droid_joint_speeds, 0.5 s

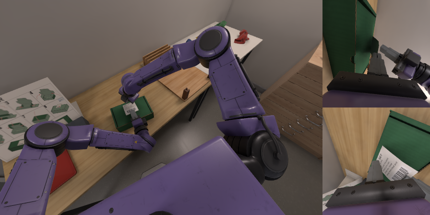R joints 112 18 48 95 -78 -42 -34, 568 -32 129, 35 22 -91, -77 -48 -42, 0. L joints 82 0 51 104 -131 -129 85, 481 -35 115, 98 1 -18, 18 0 98, 0. Torso joints 772. Base. Camera 112 -32 694, 48 -24 -85, -45 -89 0

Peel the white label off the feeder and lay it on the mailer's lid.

[-0.13, -0.08, -0.10, -0.09, -0.18, 0.15, 0.08, 1.00, -0.08, -0.04, -0.06, -0.08, -0.03, -0.01, 0.06, 1.00, 0.000, 0.000, 0.000, 0.000]
